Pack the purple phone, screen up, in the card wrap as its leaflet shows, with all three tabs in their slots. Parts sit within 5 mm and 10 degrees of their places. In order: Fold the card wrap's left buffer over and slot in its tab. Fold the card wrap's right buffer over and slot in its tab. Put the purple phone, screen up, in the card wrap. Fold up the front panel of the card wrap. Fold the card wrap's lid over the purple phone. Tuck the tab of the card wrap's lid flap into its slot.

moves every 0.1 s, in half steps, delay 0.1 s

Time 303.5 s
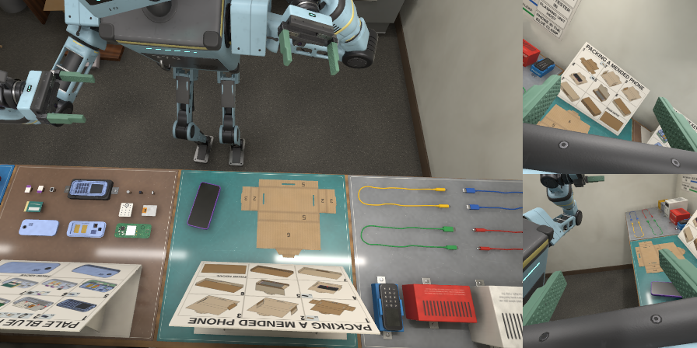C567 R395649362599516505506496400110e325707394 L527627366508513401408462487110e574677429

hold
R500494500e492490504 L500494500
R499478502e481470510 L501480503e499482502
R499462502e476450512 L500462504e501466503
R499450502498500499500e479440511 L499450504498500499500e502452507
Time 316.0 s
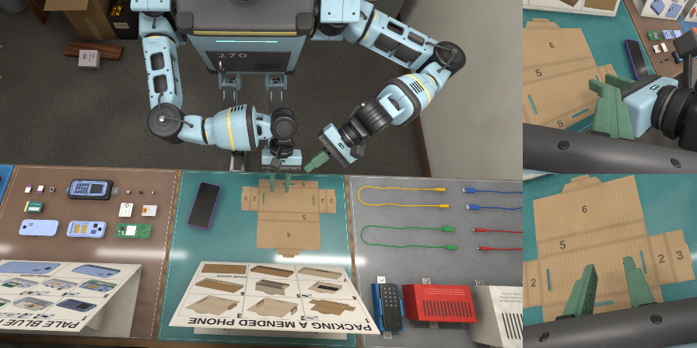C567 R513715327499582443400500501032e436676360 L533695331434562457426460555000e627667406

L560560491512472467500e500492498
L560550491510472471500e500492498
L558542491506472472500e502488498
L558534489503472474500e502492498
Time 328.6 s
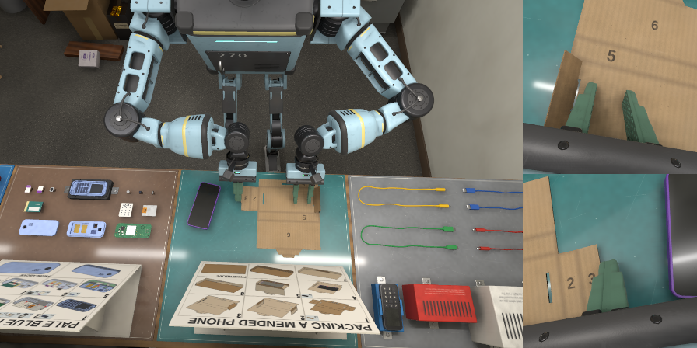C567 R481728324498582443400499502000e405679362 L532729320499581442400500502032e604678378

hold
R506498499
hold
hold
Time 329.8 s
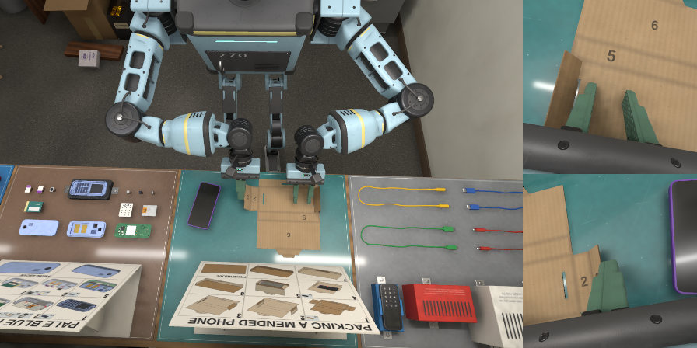C567 R484723324499582443400500502000e408677361 L532729320499581442400500502032e604678378

R516506498
R514512498
R508522499
R502524496
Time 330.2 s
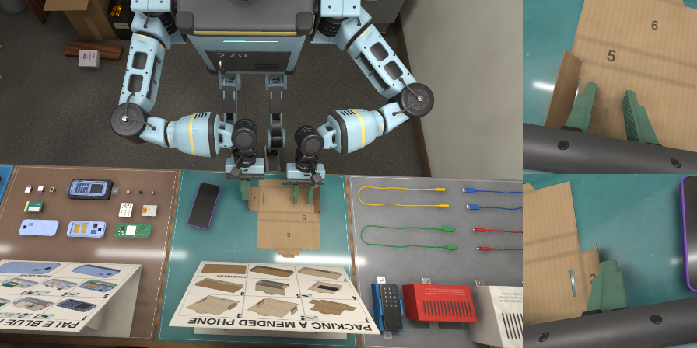C567 R487725324499582443400500502000e410678361 L532729320499581442400500502032e604678378

R502522498
R504518499
R506510499
R506504499
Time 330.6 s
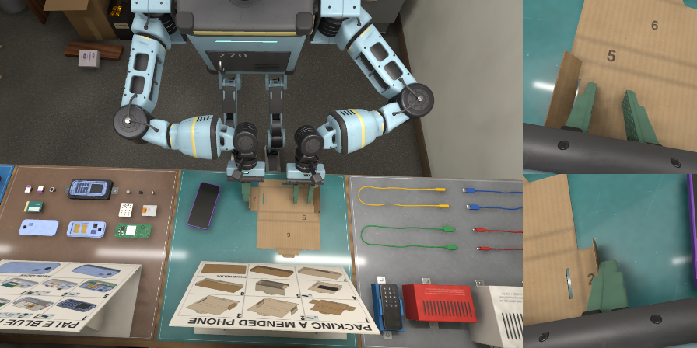C567 R488729324499582442400500502000e411680361 L532729320499581442400500502032e604678378

R506498499e506492497
R504494499
R504488499
R506486499
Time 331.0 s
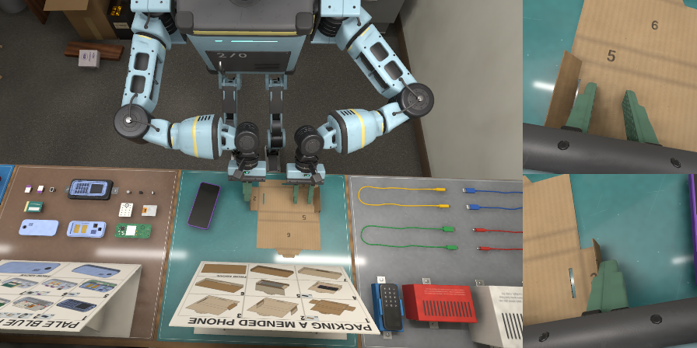C567 R488727324499582443400500502000e412678361 L532729320499581442400500502032e604678378

R510486497
R514486498
R520484499
R520486499500498500514
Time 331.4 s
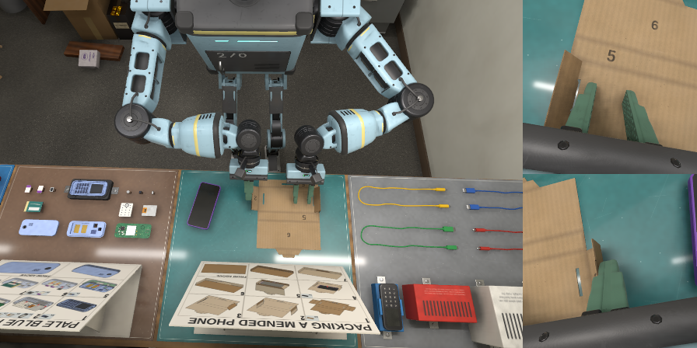C567 R490724324498582443400499502000e414677360 L532729320499581442400500502032e604678378

R510484499500498498512
R494480499500500498524
R490478499
R496480498500500500516
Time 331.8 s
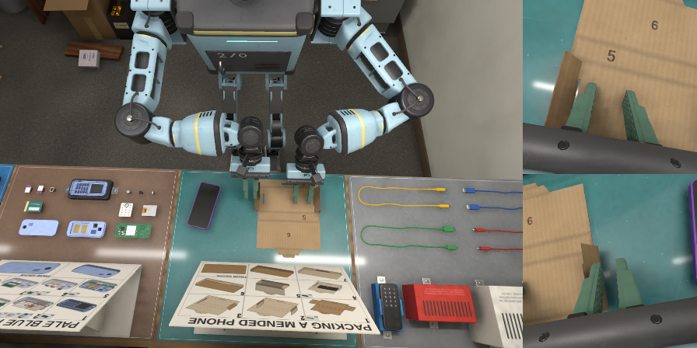C567 R490720324499582443400500502024e414675359 L532729320499581442400500502032e604678378

R510488497
R522496499
R527504497
R527508497
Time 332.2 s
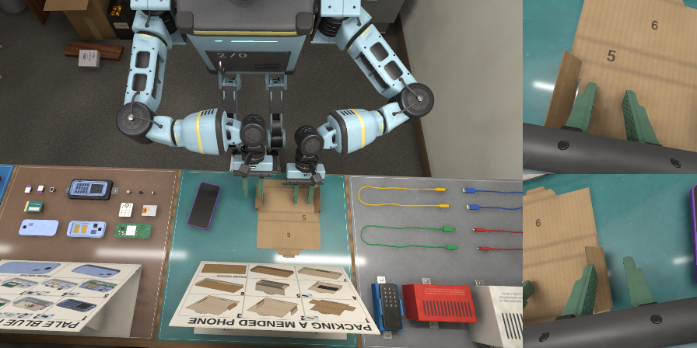C567 R494719323499582443400500502032e417675359 L532729320499581442400500502032e604678378

R524514499
R518516498
R510520497
R504522499
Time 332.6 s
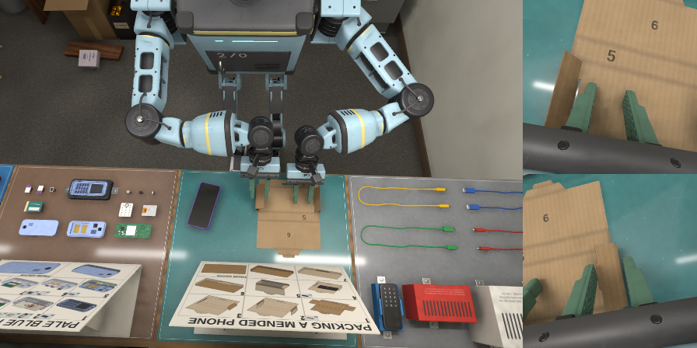C567 R498722323499582443400500502032e422676359 L532729320499581442400500502032e604678378

R500522498
R500520498
R500518498
R500516500500500500491
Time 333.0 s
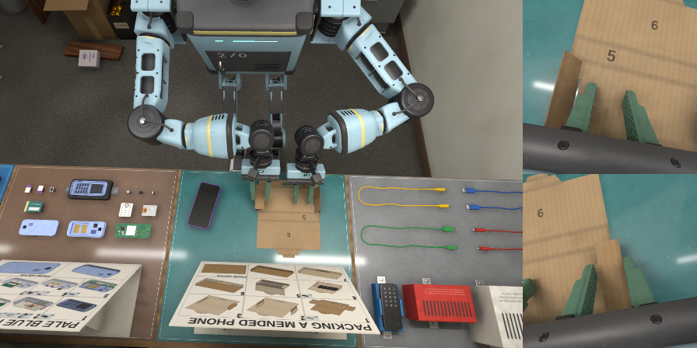C567 R498726323499582443400500502032e422679360 L532729320499581442400500502032e604678378

R500512500
R502510500500500500488
R504508499
hold
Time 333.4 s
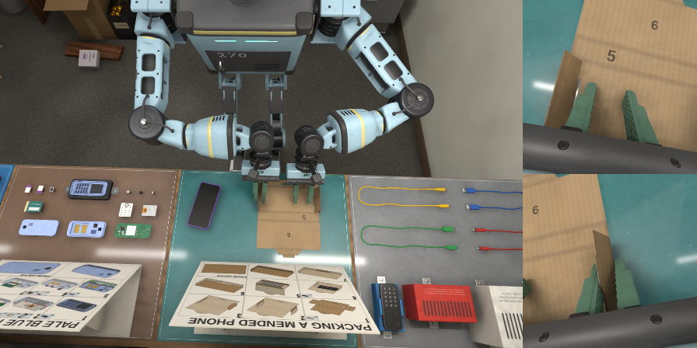C567 R498728324499582442400500502014e422680360 L532729320499581442400500502032e604678378

R502504498
R502502498500498500497
R502502498500498500509
hold
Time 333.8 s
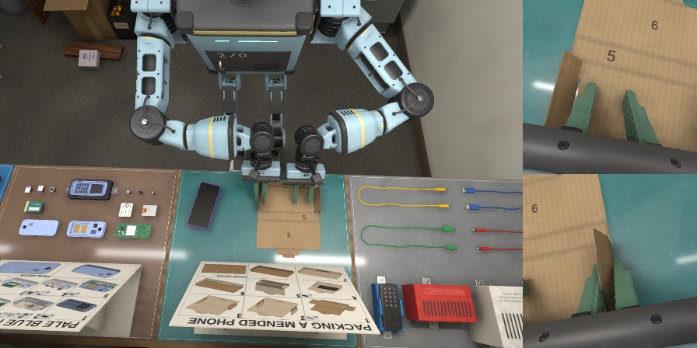C567 R498728323499582442400499502013e422680360 L532729320499581442400500502032e604678378

hold
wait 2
R490496499500500498527
R480488499
R484472498e485478494
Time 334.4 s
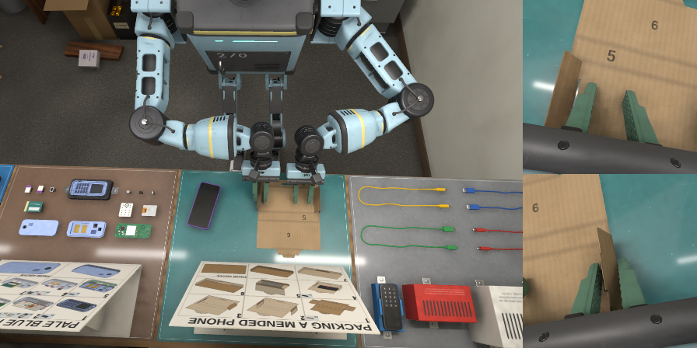C567 R497727324499582442400500502034e420679360 L532729320499581442400500502032e604678378

R494458497
R494450499
R488452500502500500492
R474466499
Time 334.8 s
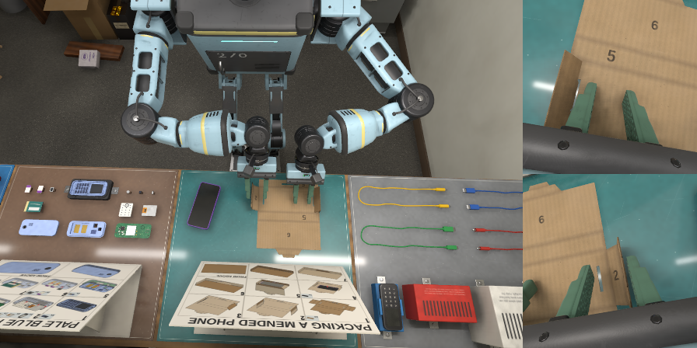C567 R495718324499582442400500501040e417673358 L532729320499581442400500502032e604678378

R464484499500500500490
R462498497
R466508498
R480508499
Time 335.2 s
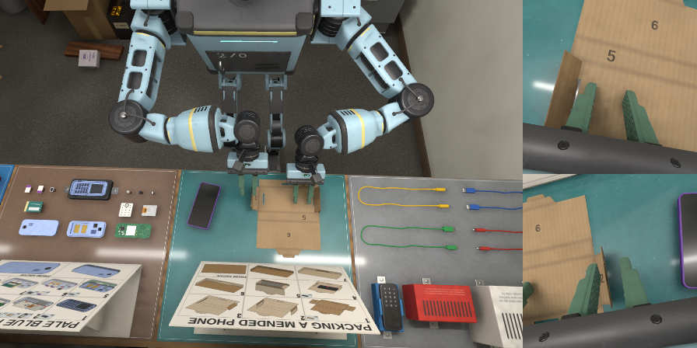C567 R487715324500582442400500501024e410673359 L532729320499581442400500502032e604678378

R494504499
hold
hold
hold
hold
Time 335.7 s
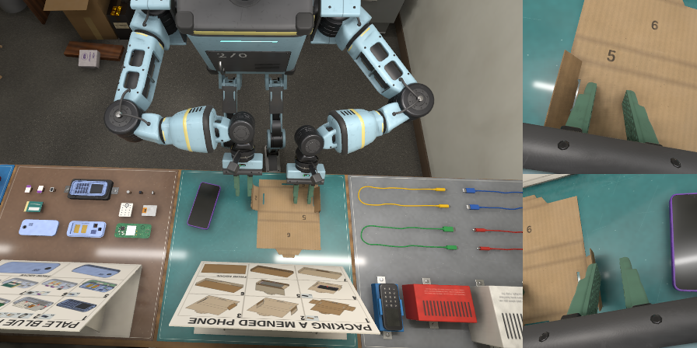C567 R486716324499582442400500501024e409673360 L532729320499581442400500502032e604678378

R500502498
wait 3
R498510498
R496520498500500500504
R506520499
R520514499500500500503
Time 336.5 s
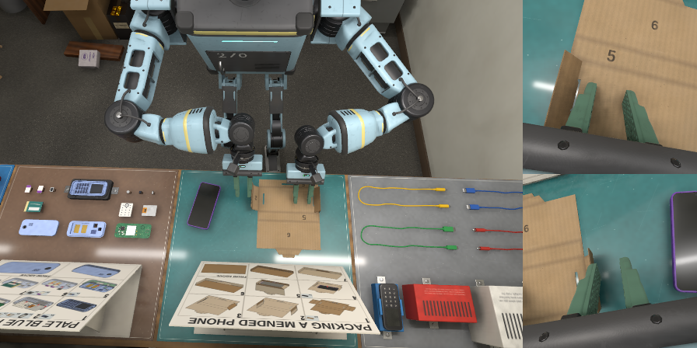C567 R485718323499582442400500501028e409674360 L532729320499581442400500502032e604678378

R529510498
R529508498
R527506497
R524506499
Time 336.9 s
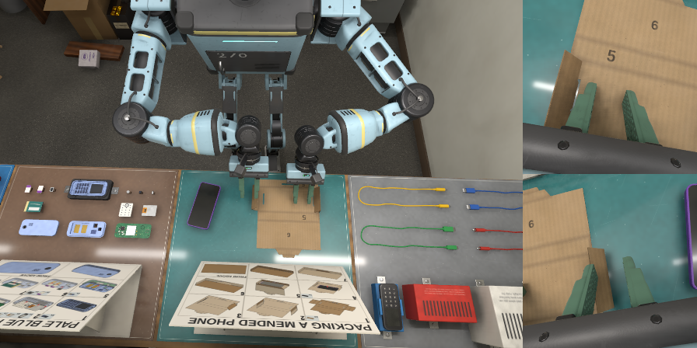C567 R491720323499582442400500501031e415676359 L532729320499581442400500502032e604678378

R520510499
R516514498502500500497
R514516498
R514518498500500500494
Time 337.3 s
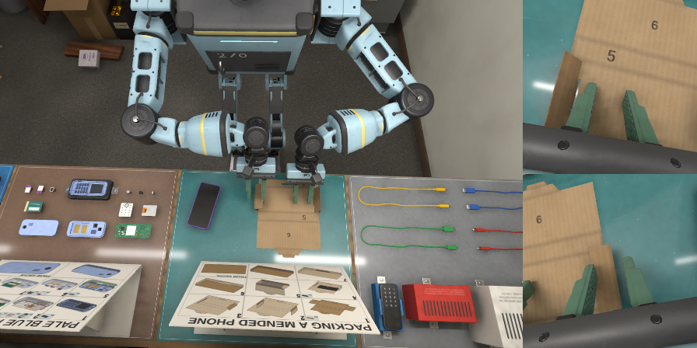C567 R496722323499582443400500502028e419677359 L532729320499581442400500502032e604678378

R514518498
R512516500
R508516499
R504516499500500500495
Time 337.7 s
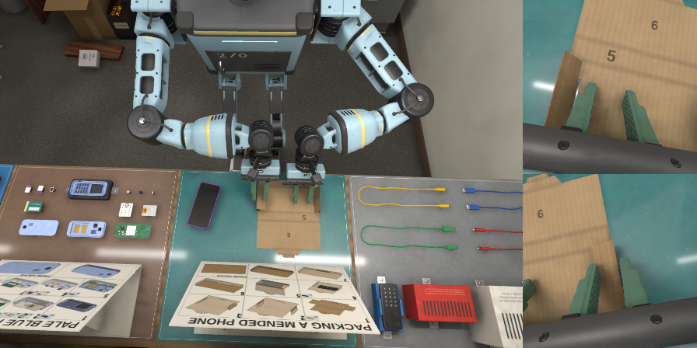C567 R499726323499582442400500502024e422679360 L532729320499581442400500502032e604678378

R500514498
R500510500500500500490
R498508500500500500493
hold
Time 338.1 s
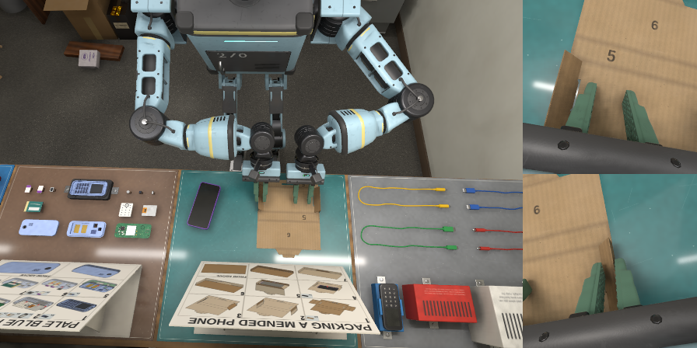C567 R498728323499582442400500502012e422680360 L532729320499581442400500502032e604678378

hold
hold
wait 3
R498498498502500500515 L500482502
R494486499502500500519e495486495 L500458502
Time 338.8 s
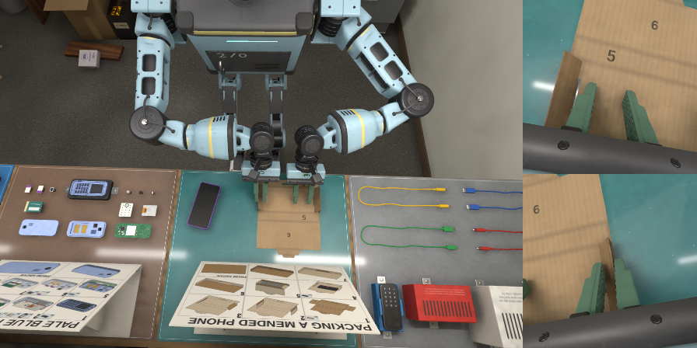C567 R499728323499582442400500502013e422680360 L532729320499582442400500502032e604677378

R496464499e493474493 L500462498
R494452501500496500508 L494484499500500500511
R472464500498484500500 L464476497498502500500
R446484499498470498507 L428462495496506501521e451490457
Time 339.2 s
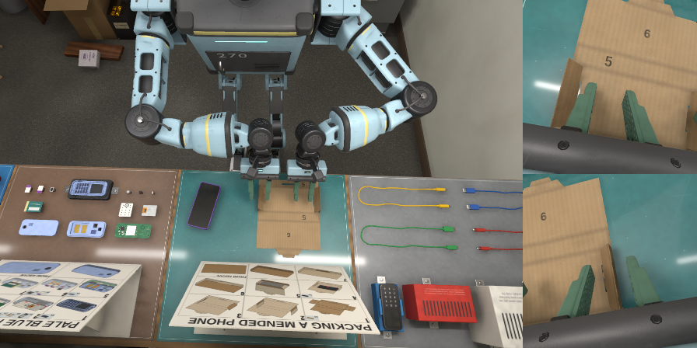C567 R497720323501582442400500499040e417675359 L531723320499582442400500502041e602675376

R432492499499464496500 L406466494494508501500e430490449
R429494503497464496508 L398476493494508499511
R433494504496464498500 L398484491494508501500
R435494504496462498507 L398490493494508501511
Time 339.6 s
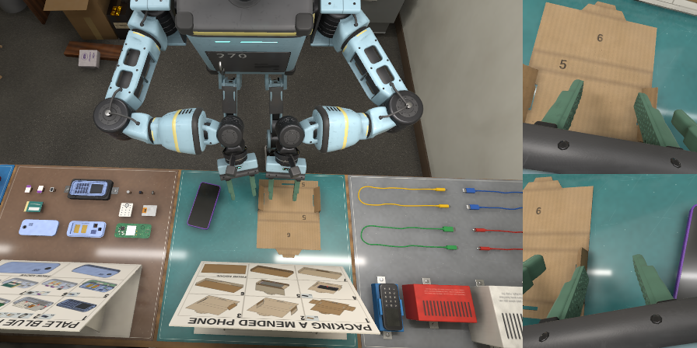C567 R482718323518580443404502472055e393672365 L509716318495579439400500508065e586674365

R433492502497462496500e401478550 L398492493494508501500
R431494503499464496508e406474555 L396494493492508501511
R431494503498464498500e416476558 L396496493492508501500
R433494504498464498508e424476561 L396500495494508501505
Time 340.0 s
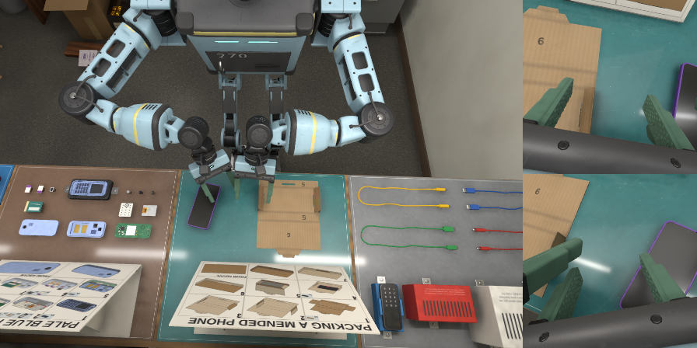C567 R467717324536578449416503446070e372667376 L487714316491576435401500514087e566676359

R433494504497464496500e432474562 L396502493494508501500
R431494503497462496507 L398506493494508501500
R431494503496462498500 L402518496494508501500
R433490502496464498508 L410526497494508501500e422506508
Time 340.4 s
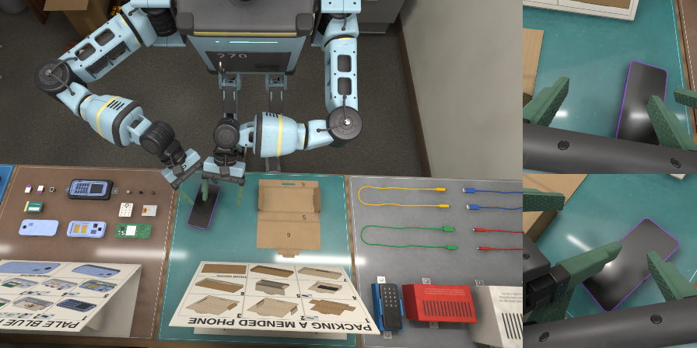C567 R452716325551576459435503425085e358662390 L464715314487573433402500519092e545676358

R433488502497464496500 L446524499
R435484502497464496503 L484514500496502499500
R431490503498464498500
R433496508500462498500
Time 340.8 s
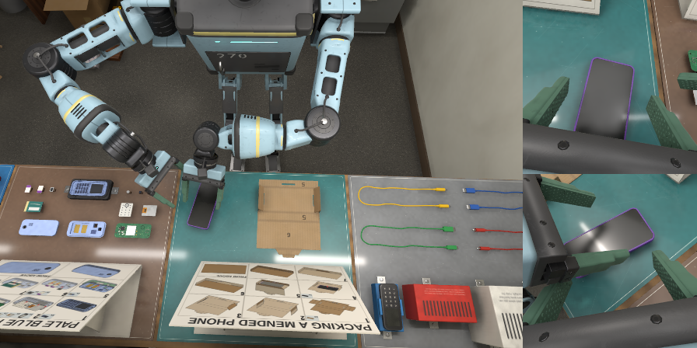C567 R437714326562574473458502409096e352661399 L454718314484571432402499522092e539677359

R433496508498462498500
R434498510496462498500
R438500512497462496500
R444502515497466496500
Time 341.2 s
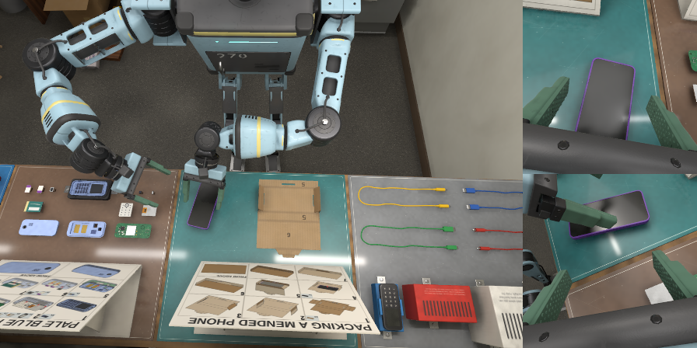C567 R422713327569572490485501401096e351663402 L454718314484571431402500522092e539677359

R466502510498478498500
hold
hold
hold
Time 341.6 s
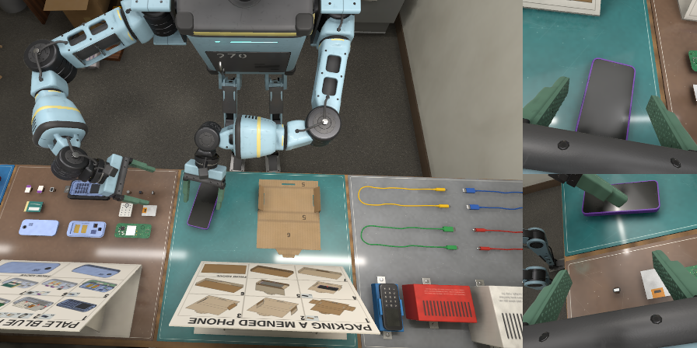C567 R416713329571570499498500400096e351664402 L454718314484571431402500522092e539677359

R500502500
hold
L498514502
L495536505500502500500
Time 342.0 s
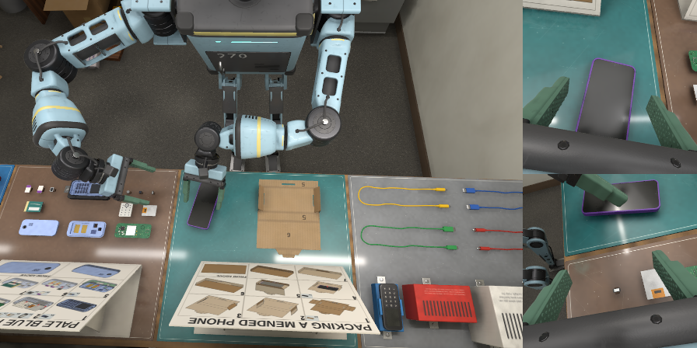C567 R416713329571570499498500400096e351664402 L454719314484571431402500522092e539678359

L495546505
L496540503e493512505
L498526502e494498501
L500510500
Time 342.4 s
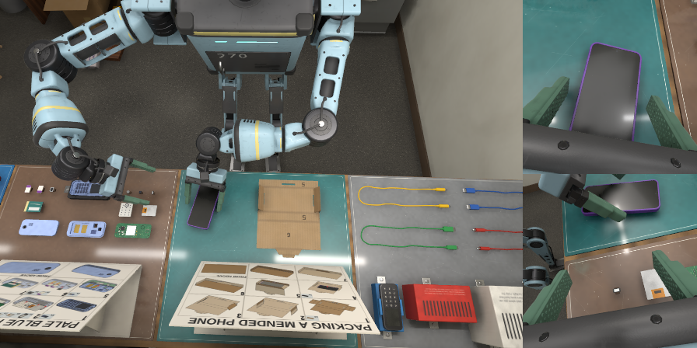C567 R416713329571570499498500400096e351664402 L453728315484571431403500523092e538680360

hold
hold
L500500500500500500463
hold
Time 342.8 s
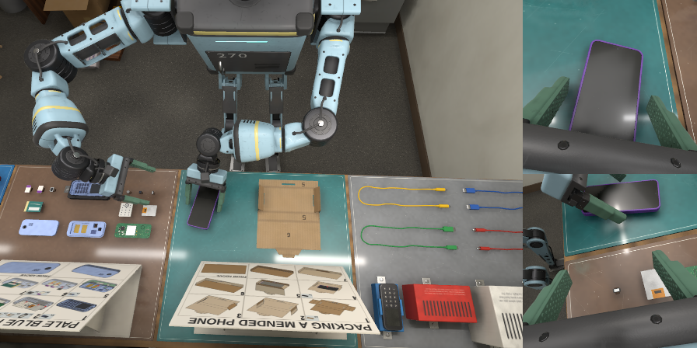C567 R416713329571570499498500400096e351664402 L453728315484571431403500523087e538680360

hold
hold
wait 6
L500494500
L500486500
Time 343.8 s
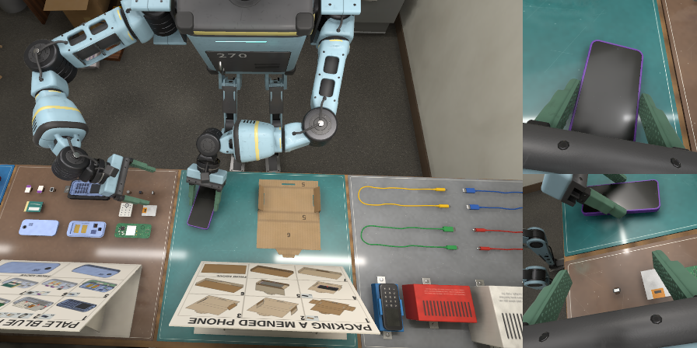C567 R416713329571570499498500400096e351664402 L453728315484571431403500523069e538680360

L500472500
L500466500
L500476500
hold
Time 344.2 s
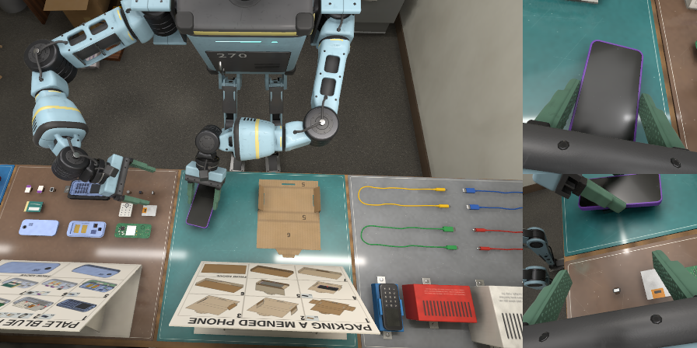C567 R416713329571570499498500400096e351664402 L453722315484571431403500523069e539678359

hold
hold
L518478502498514500500
L536458505500530500500
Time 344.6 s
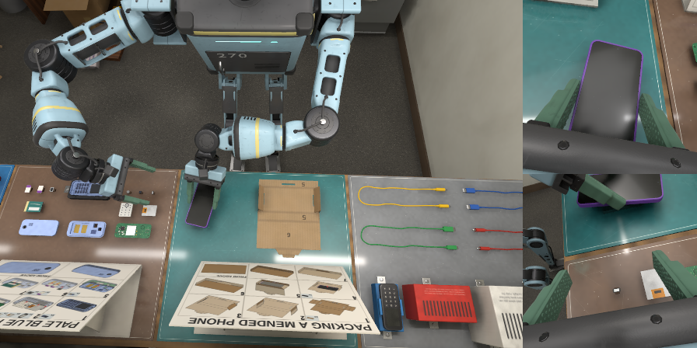C567 R416714329571570499498500400096e351664402 L454720315481570432404500527069e542677359

L552458505500536500500
L560470506500536500500
L564480506500536500500e604474503
L566484506500536500500
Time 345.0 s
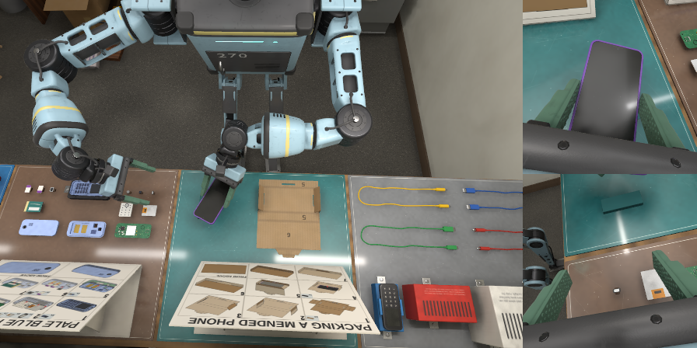C567 R416713329571570499498500400096e351664402 L467713316464571439415501552069e564671358

L568488507502536500500
R506500501 L568490507502534500500
R541500497 L568494507500534500500
R579500494e516500468 L568498507500536500500e583472533
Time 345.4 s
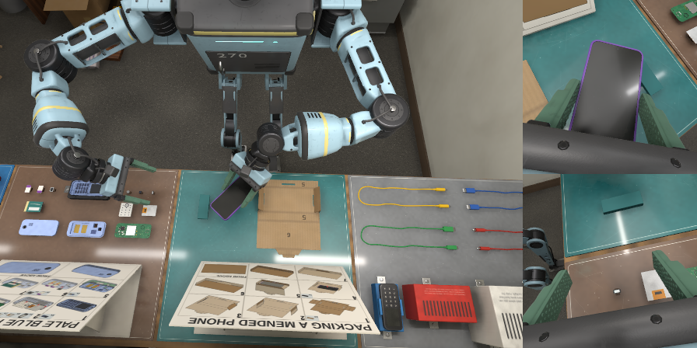C567 R420713329571570499498500400096e352664400 L482711318449571451431501573069e585667363

R598502492e523500459 L568500507502536500500e574466534
R598500492500500498500e528504457 L568502505502536500500e566470535
R596502494e530508455 L568506505500536502500e558478536
R596506494e534508454 L568508507500534502500
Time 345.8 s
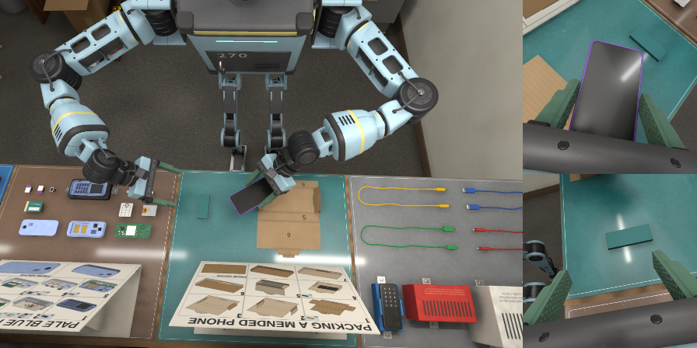C567 R441714327572570499498500400096e358665391 L497712320437571468454500589069e600660371

R598506494498500498500e538508452 L566510506500534500500
R596508492e542508453 L566512504500536500500
R596512494500500498500e546512453 L562522508500536500500
R596514494e550512454 L558530507500536500500
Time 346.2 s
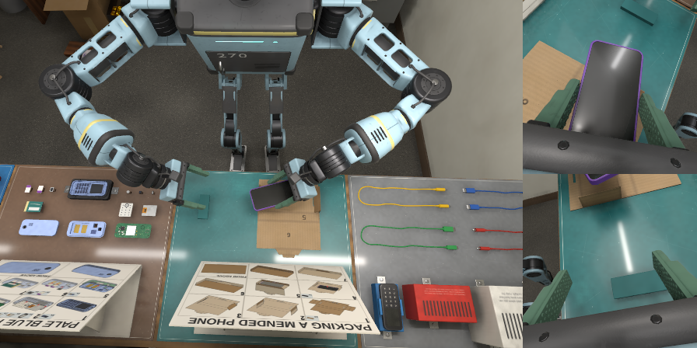C567 R463716326572569499499500400096e368667380 L512715321431571485478500598069e608663378

R594520494500502498500e554512454 L548542506500536502500
R592524494e558512457 L534546504500534502500
R589532495500500498500e562518459 L518532504498522500500
R581536496498500498500e559520467 L504508501498508500500
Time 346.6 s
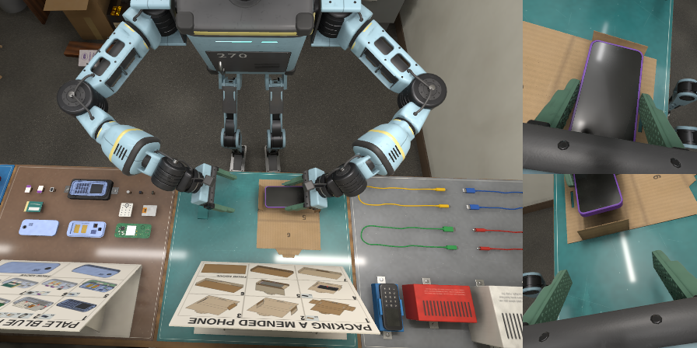C567 R483721325573568499498501400096e381670370 L519724322429571501501500600069e608670379

R548524500498500498500e537514482
hold
R498500500
hold
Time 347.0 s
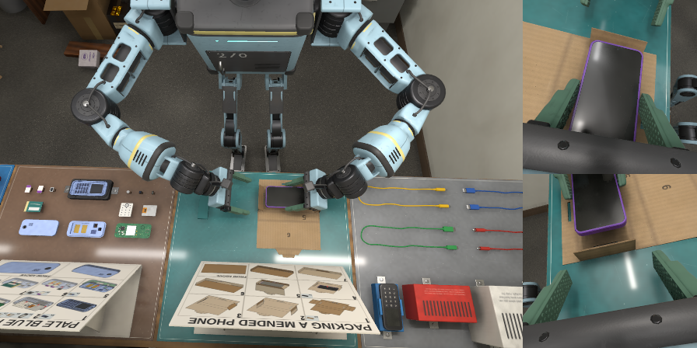C567 R490724325574567499498500400096e386672368 L519724322429571501502500600069e607670379

hold
hold
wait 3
R510502501 L500516500
R522504503 L500530500500502500500
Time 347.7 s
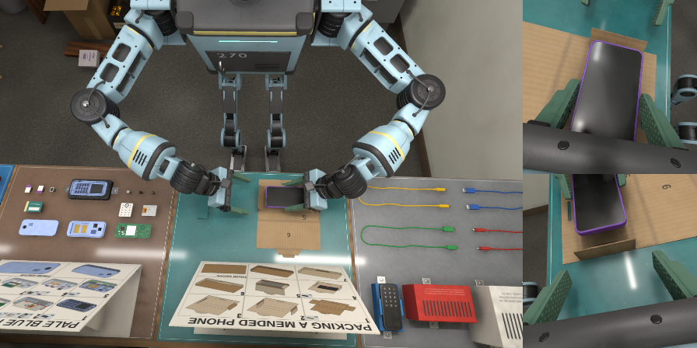C567 R490724325574567498498500400096e386672368 L519725322430571501502500600069e607670379

R526508503 L500526500
R526506503 L500512500
R526506503 L500508500
R524506503 L500508500
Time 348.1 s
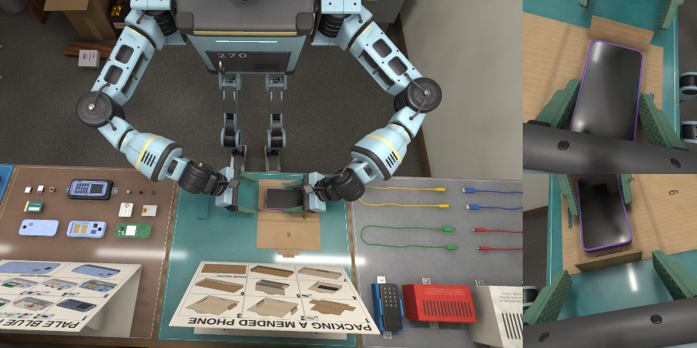C567 R496726326574567499498500400096e390672366 L519729322429571502503500600069e606672379

R514504502
L500506500502500500515
hold
hold
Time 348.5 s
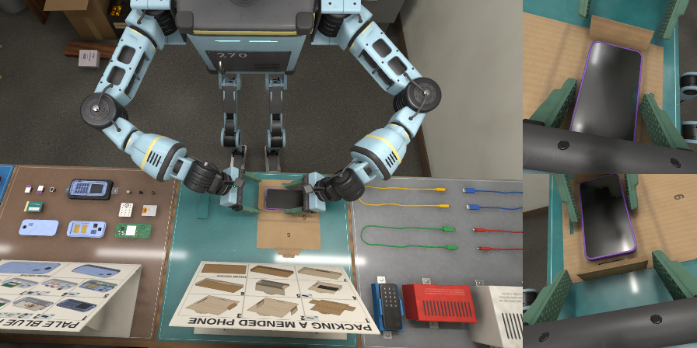C567 R498726327574567499498500400096e392673365 L519729322429571502503501600084e606673379

hold
L500502500
L502478500
R500500500500500500474 L500452502498500498475
L488456519488498497500
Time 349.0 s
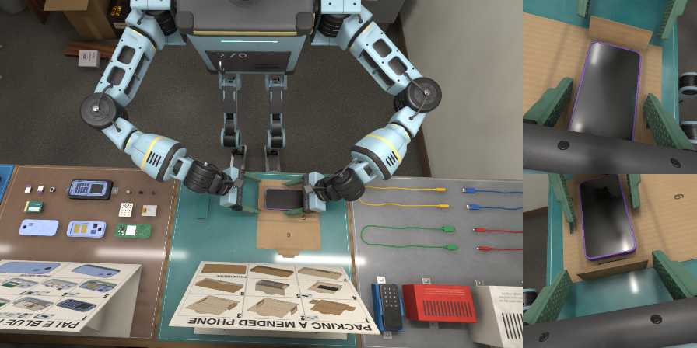C567 R498726326574567499498500400096e392673365 L520726322429571502503500600084e607670379

L475476537478498495460
L468490544472498494465
L468494544472498496500
L466502542472498496500
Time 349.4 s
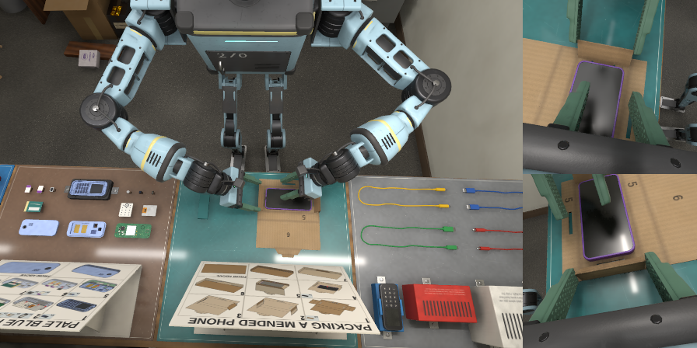C567 R498726326574567498498500400080e392673365 L514721330432573488502517598034e612666382

L467512540472498494500
L465522534472498494500
L470526526472498496500
L482516514
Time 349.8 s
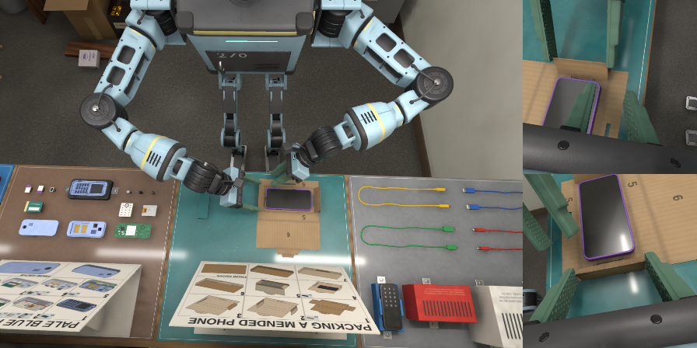C567 R498726326574567498498500400080e392673365 L506724338435571472501537593034e611669382

L496504503494500499500
L500502498498500500500
hold
R500500500502500500500 L500500500
